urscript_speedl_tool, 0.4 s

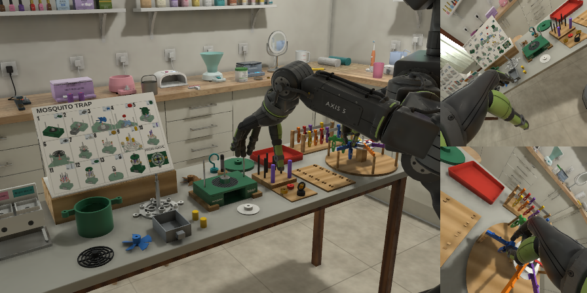R 521 547 1576, 1 100 2, -48 -2 88, 10, tips 15 29 124, 15 63 126, 7 45 63, -10 43 56, -22 41 51. L 91 335 869, 0 100 0, 56 0 -83, 96, tips 15 12 123, 21 -106 124, 4 -106 125, -13 -107 122, -28 -104 102. Base. Camera 646, -1 33 94, 100 2 0

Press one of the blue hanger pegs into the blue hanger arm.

speedl(in_tool([-0.002, 0.006, -0.035, 0.00, 0.00, 0.00]), a=5) # right
rq_move(227) # right
set_thumb([0.000, -0.001, 0.002]) # right
set_index([0.000, 0.000, 0.000]) # right
set_middle([-0.002, -0.005, 0.022]) # right
set_ring([0.002, -0.002, 0.017]) # right
set_little([0.002, -0.003, 0.010]) # right
speedl(in_tool([0.000, -0.001, 0.000, 0.00, 0.00, 0.00]), a=5) # left
rq_move(0) # left
set_thumb([0.000, 0.000, 0.000]) # left
set_index([0.000, 0.000, 0.000]) # left
set_middle([0.000, 0.000, 0.000]) # left
set_ring([0.000, 0.000, 0.000]) # left
set_little([0.000, 0.000, 0.000]) # left
set_base([0.000, 0.000, 0.000])
